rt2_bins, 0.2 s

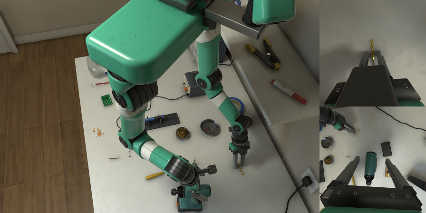R 242 -155 255, 27 34 -90, 62 -78 -11, 80. L 297 123 14, 29 -20 -94, -56 -83 0, 24. Base. Camera 361 -586 1346, -34 47 -82, 81 58 0

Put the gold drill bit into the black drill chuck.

0 128 128 128 128 128 128 0 128 128 128 128 128 128 254 128 128 128
